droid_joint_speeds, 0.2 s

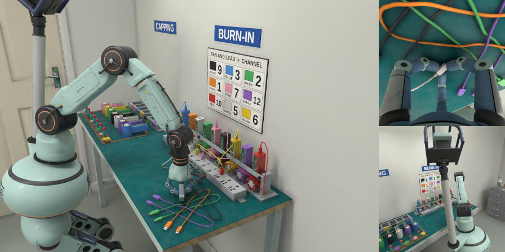R joints 48 38 99 15 38 116, 321 -378 2, 1 3 -100, -100 -8 -1, 15, tips 0 -15 132, 16 9 131, -11 7 132. Torso joints 208. Base. Camera -139 -1259 683, 46 81 -37, 87 -50 -1

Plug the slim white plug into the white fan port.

[0.02, -0.09, 0.02, -0.02, 0.07, 0.01, 1.00, 0.000, 0.000, 0.000, 0.000, 0.000, 0.000, 0.000, 0.000, 0.000, 0.000, 0.000, 0.000, 0.00]
